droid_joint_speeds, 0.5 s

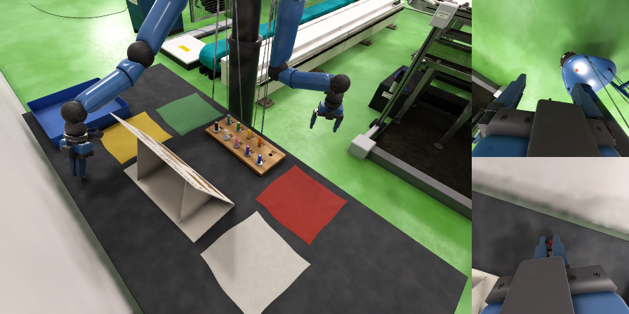R joints 22 48 36 8 -57 -18, 742 -453 50, 45 -6 -89, -12 -99 1, 13. L joints 53 -10 121 0 -111 -53, 250 440 32, 0 0 -100, 0 -100 0, 94. Torso joints 725. Base. Camera 1181 192 786, -65 -11 -75, -20 98 3

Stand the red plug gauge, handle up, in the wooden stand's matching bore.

[0.08, -0.38, 0.96, 0.02, -0.60, -0.02, 1.00, 0.00, 0.00, 0.00, 0.00, 0.00, 0.00, 0.00, 0.000, 0.000, 0.000, 0.000]
